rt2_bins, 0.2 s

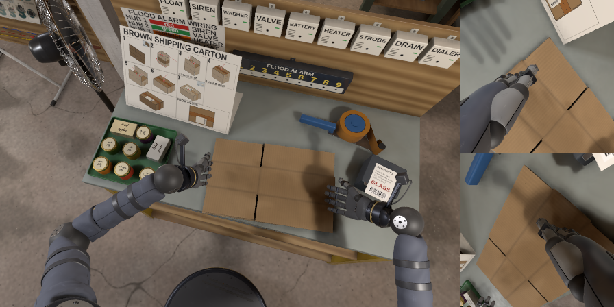R 559 -171 156, -2 99 -16, 38 -14 -91, 28, tips 56 104 74, 26 140 101, 4 153 102, -18 145 97, -40 123 85. L 524 121 138, 36 -84 -40, -29 -51 81, 28, tips 56 -104 74, 26 -141 100, 4 -153 102, -18 -141 102, -40 -123 85. Base. Camera 263 6 992, 35 13 -93, 34 -94 -1

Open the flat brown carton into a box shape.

0 138 96 127 137 126 130 180 128 128 128 128 128 128 128 128 128 128 128 128 128 128 128 108 144 128 126 129 135 178 128 128 128 128 128 128 128 128 128 128 128 128 128 128 128 128 128 128
